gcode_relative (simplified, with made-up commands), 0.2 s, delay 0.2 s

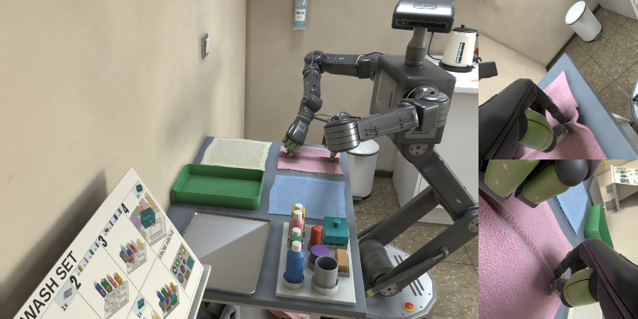R 412 -92 17, 43 -11 -90, 22 97 -1, 0, tips 15 44 122, 16 60 124, 7 45 63, -10 42 56, -22 42 51. L 249 -55 20, 20 -5 -98, 22 98 -1, 0, tips 15 -36 123, 17 -51 124, 6 -45 63, -10 -43 56, -22 -42 51. Base. Camera 690 1441 818, -5 -88 -47, -100 5 1

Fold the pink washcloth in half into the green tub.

T1 G91 G1 X0.1 Y0.1 Z7.9 A0.0 B0.0 C0.0 S0.1
T2 G91 G1 X-0.6 Y-0.2 Z7.6
T2 M100 (thumb) 0.0 -1.2 -0.6
T2 M100 (index) 0.0 1.0 -0.8
